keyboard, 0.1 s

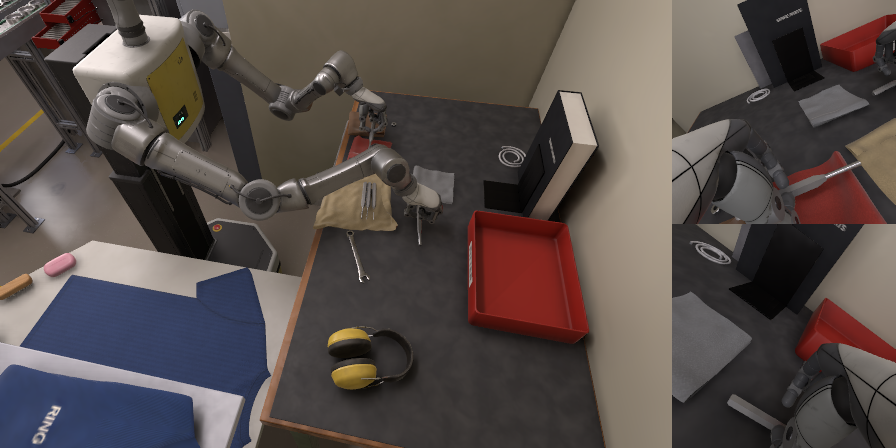R 240 875 718, 0 100 4, 99 0 -16, 11, tips 16 31 123, 18 71 124, 7 47 80, -11 44 71. L 114 827 1053, 1 97 -23, -99 4 11, 0, tips 18 -40 122, 19 -62 124, 7 -48 69, -11 -45 62. Base. Camera 1820, -1 78 62, 100 1 0

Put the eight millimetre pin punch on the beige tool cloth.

R> f3 x1
